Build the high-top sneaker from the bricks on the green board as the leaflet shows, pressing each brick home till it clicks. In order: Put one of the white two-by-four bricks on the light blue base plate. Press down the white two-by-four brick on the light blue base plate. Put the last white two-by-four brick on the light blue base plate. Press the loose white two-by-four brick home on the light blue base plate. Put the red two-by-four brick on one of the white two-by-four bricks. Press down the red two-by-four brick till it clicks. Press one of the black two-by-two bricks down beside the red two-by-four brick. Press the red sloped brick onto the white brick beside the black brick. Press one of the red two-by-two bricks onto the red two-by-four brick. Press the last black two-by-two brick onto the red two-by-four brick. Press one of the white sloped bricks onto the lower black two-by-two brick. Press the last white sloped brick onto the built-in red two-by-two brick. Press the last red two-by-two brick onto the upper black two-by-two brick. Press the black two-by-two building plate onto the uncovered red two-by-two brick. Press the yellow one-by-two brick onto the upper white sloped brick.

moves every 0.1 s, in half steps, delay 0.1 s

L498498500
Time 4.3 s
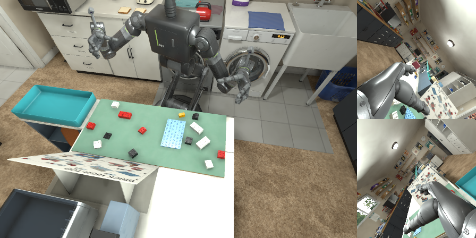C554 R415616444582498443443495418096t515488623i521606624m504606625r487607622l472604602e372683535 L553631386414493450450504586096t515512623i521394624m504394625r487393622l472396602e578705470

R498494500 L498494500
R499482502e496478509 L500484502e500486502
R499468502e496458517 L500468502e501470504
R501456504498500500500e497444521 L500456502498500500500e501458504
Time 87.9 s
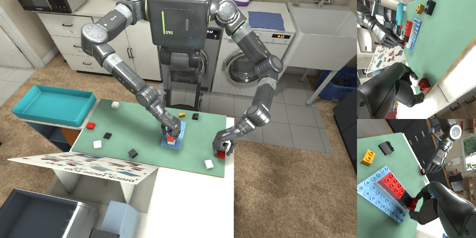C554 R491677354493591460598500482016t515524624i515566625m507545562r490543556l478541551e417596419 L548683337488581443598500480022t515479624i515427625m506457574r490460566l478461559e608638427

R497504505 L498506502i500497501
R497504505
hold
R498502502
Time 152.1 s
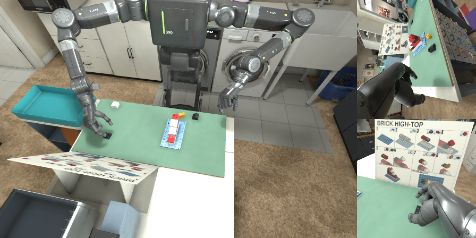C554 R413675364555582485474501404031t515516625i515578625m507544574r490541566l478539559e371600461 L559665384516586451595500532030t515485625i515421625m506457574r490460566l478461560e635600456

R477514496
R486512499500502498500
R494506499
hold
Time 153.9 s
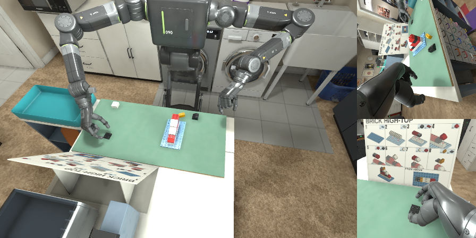C554 R410680364557581484472500404028t515518624i515577626m507544574r490541566l479539559e371606462 L559665384516586451595500532030t515485625i515421625m506457574r490460566l478461560e635600456

R500528502t500508499i501493499m500500499r500500499l500500499
R500524500t500498500i500502500m500500501r500500501l500500501
R500516500t500498500
hold
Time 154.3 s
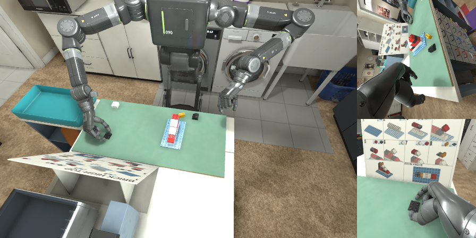C554 R410685364557581484472500404024t515520624i515575625m507544574r490541566l479539560e372609461 L559665384516586451595500532030t515485625i515421625m506457574r490460566l478461560e635600456

R500502500
hold
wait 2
Rt500505500i500496500
R498498502500500502500
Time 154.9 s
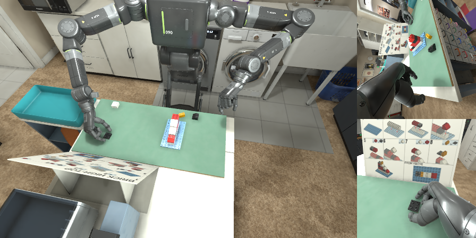C554 R410686364557581484472500404027t515518624i515576625m507544574r490541566l479539560e372610461 L559665384516586451595500532030t515485625i515421625m506457574r490460566l478461560e635600456

Ri500496500
Rt500504500i500496500
Rt500503500i500496500
Rt500503500i500496500
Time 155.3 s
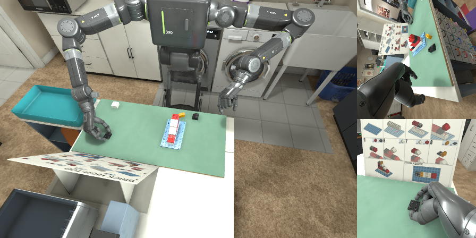C554 R410686364556581484472500404018t515524624i515571625m507544574r490541566l479539560e372609461 L559665384516586451595500532030t515485625i515421625m506457574r490460566l478461560e635600456

Rt500504500i500496500
Ri500496500
Rt500504500i500498500
Rt500502499i500497499l500500499
Rt500506498i501494498m500500498r500500498l500501498
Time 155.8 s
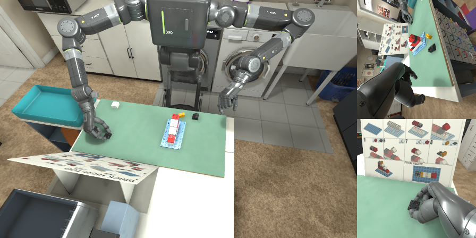C554 R410686364556581484472500404013t516527624i515567625m507544574r490541566l479539559e372609461 L559665384516586451595500532030t515485625i515421625m506457574r490460566l478461560e635600456

Rm500500497r500500497l501500497
Rt500506499i501493499
Rt500505499m500500497r500500497l500500498
Rt499505499i500495499m500500497r500500497l500501498
Rt499506498i500494498m500500497
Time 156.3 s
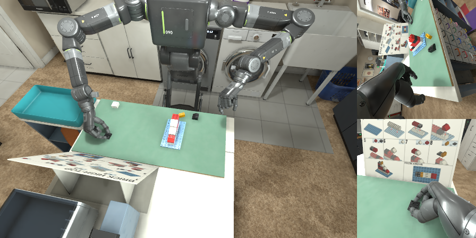C554 R410685364556581484472500404007t516532623i516563625m507544571r490541563l479539556e372609461 L559665384516586451595500532030t515485625i515421625m506457574r490460566l478461560e635600456

R502496502t500508498i501492498m500500497r500500497l500501498
R504486501t500509498i501491498m500500497l500501498
R514472501t500509498i501490497m500500497r500501497l500501498
R525462506t500504499i500495498m500500497l500501498
